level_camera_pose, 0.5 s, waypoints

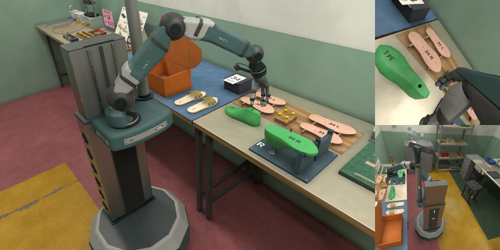R 298 628 1110, -16 92 -35, 73 35 59, 75, tips 15 1 124, 24 92 125, 7 92 125. Base. Camera 748, -2 55 83, 100 4 0
R575657528484592465573535559075t500500500i500500500m500500500 B500500500

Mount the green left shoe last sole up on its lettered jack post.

R572660547453580462562560550075i500500501
